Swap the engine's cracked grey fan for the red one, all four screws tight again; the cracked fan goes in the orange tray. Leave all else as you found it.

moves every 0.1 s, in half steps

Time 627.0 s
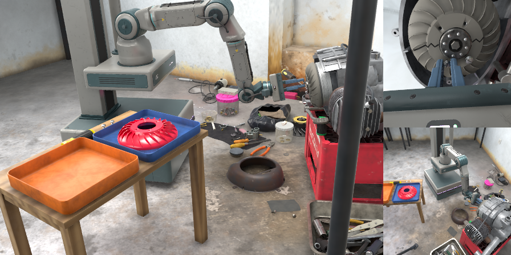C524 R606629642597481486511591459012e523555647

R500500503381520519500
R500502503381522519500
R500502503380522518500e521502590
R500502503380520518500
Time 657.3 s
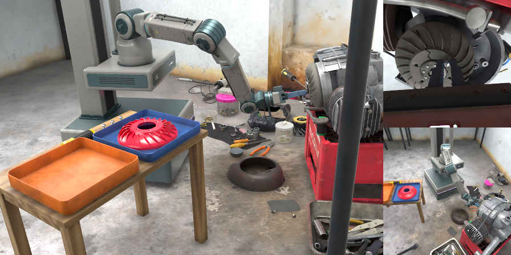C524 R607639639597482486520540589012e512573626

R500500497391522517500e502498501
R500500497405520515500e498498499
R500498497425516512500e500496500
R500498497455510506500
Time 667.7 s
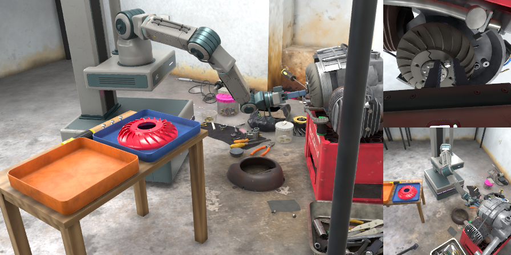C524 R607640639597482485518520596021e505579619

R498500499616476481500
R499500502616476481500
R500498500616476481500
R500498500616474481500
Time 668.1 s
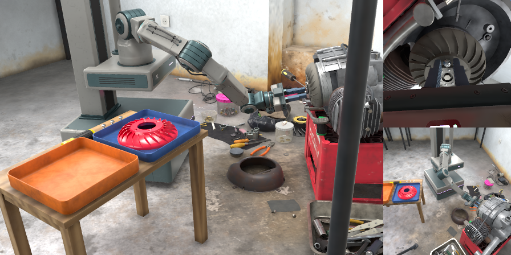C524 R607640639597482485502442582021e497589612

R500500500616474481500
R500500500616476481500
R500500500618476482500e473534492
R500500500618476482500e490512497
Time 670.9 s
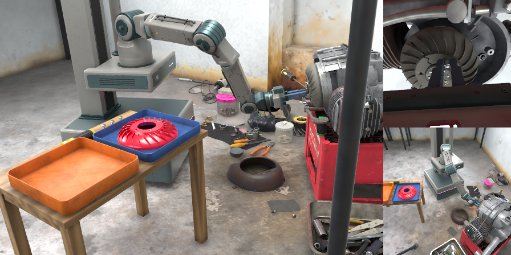C524 R607639639597482486516510598012e512573626

R500500500385524517500e498502499
R500500500385524517500e497500498
R500500497385524517500e500500500
R500498497384524519500e502496501
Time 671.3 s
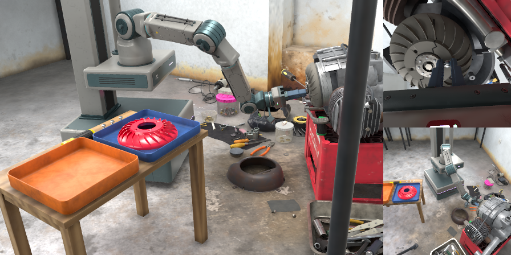C524 R607639639597481486524578558012e512573626

R501500498385524517500e498500499
R500500500385524517500e498498499
R498500499385524517500e500500500
R498500499384524519500e502496501
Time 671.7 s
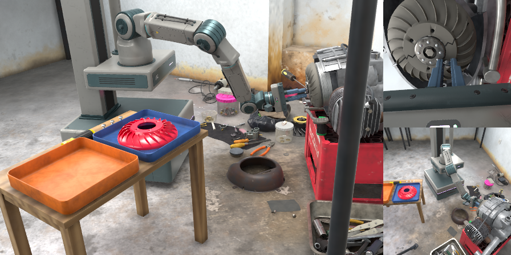C524 R607639639597481486516597480012e512573626

R500500497390522518500
R501500498404520516500
R501500498423516511500
R496500499454510507500
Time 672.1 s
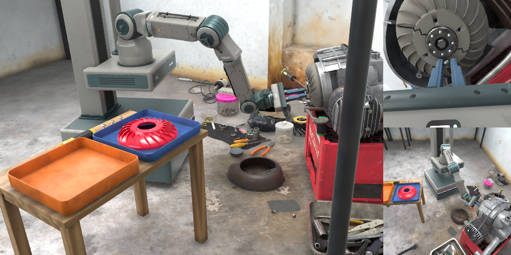C524 R607639639597482486502567426012e516570632

R493502499
R490502500
R490502503
hold
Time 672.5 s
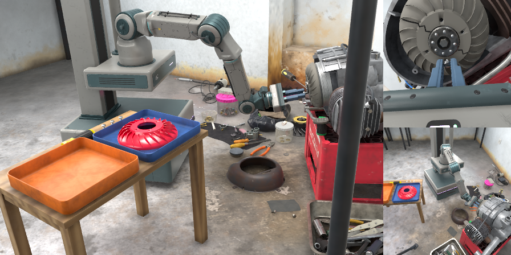C524 R606640638597482486498557418012e516569632

hold
R500500500
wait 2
R472506504502500501500
R444510504505502504500
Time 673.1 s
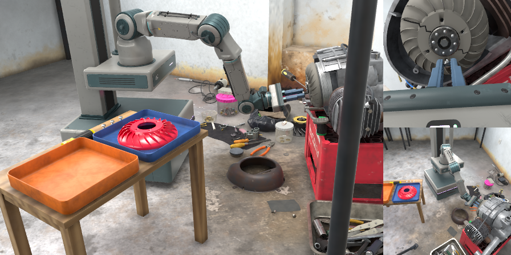C524 R604640639597482486498557418012e516569632

R411508494512502514500
R394500481518502522500
R379494464528502529500e445418437
R376492454533500533500e432410434
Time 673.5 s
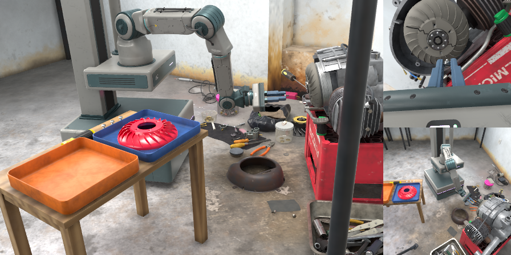C524 R587641637598495483491564424012e509558623

R376482444535498533500e418396433
R380474440535496533500
R383466435537496534500
R389456434537496531500
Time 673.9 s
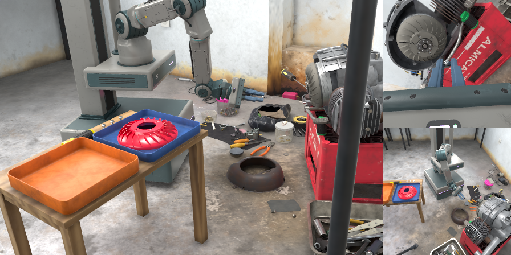C524 R559636624596524487473577443012e492536612

R395446433535498530500e387370493
R400438433534500529500e383374508
R402430434532502527500e384376526
R403426435530502526500e388384543
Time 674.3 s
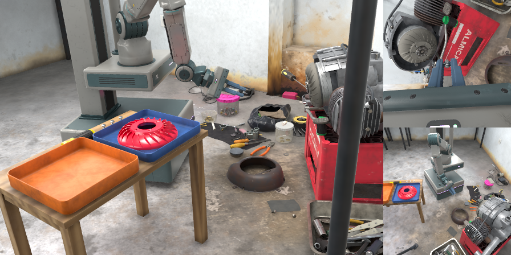C524 R539624610589544495457582462012e470511613

R401426438526504528500e396396556
R399428441524508528500
R392432444521510532500
R385442446521512534500
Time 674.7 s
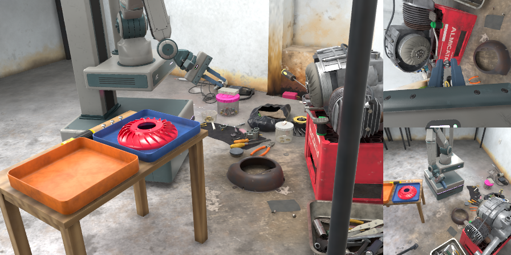C524 R519610598579561499440577478012e451492625

R376452447518514539500
R370466452514518541500
R362482456511520544500
R358494458510520546500
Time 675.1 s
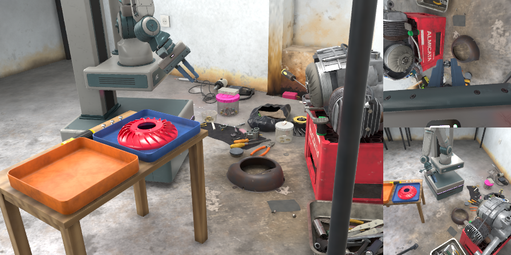C524 R493602589561580498420560494012e445483639

R355506458509520550500
R354514457508522552500
R354520457506522551500
R356524457508522549500
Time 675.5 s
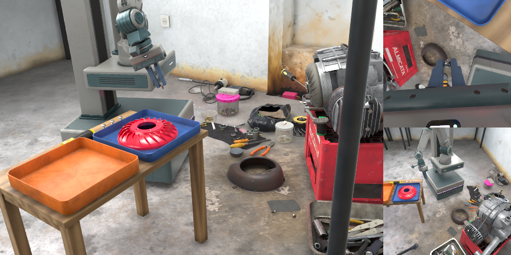C524 R465604580531595496406531509012e445482641

R366530457507520546500
R382536459507518541500
R415550469507512531500
R448562480506508522500
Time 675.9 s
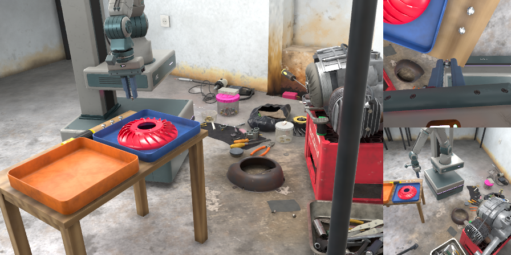C524 R443610573507600498403507521012e450487632

R477562490
R492550497
R500528500
hold
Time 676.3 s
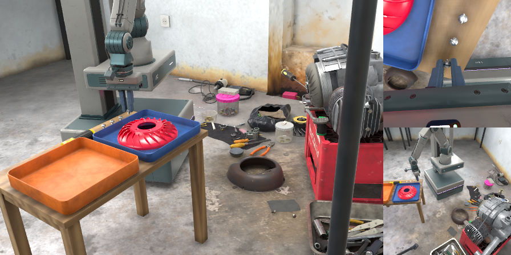C524 R439622572500600500403500523012e453493624

R500500500
hold
hold
R500502500
R500506500
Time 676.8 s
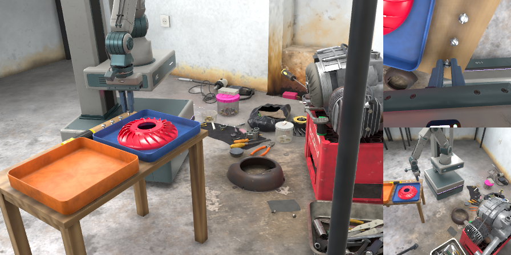C524 R439622572500600500403500523012e453493624

R500510500
R500510500
R500510500
R501510498
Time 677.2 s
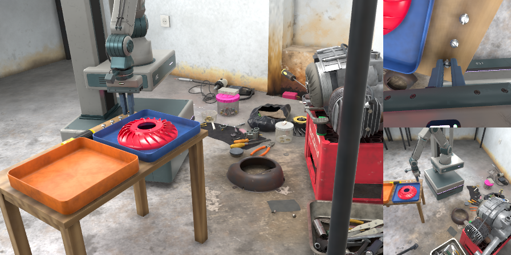C524 R439624572500600500403500523012e453494623

R501510498
R500500500
hold
hold
hold
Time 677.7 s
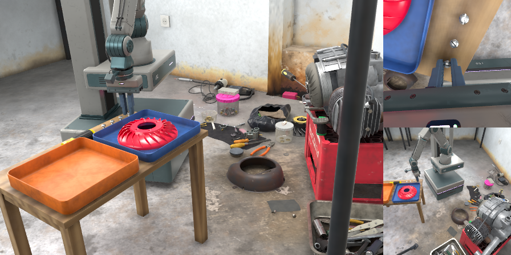C524 R438624572500600500403500523012e453494623

hold
hold
R501500498500500500511
hold
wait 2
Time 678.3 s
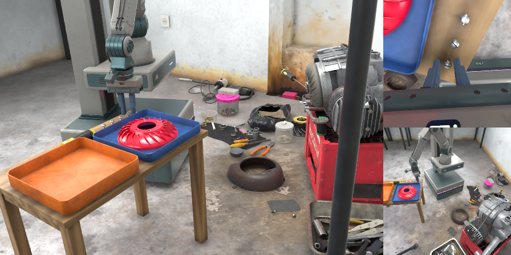C524 R439624571500600500403500523023e453495623

R500496500
R500490500
R500482500
R500474500
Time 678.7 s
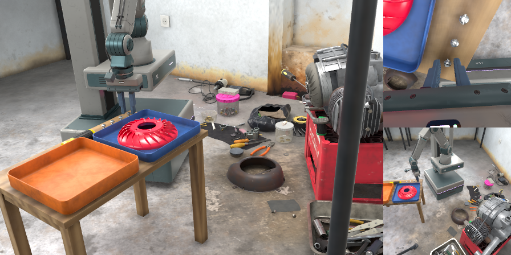C524 R439622571500600500403500523023e453494624

R499466502
R499464502
R500472500
R501484498
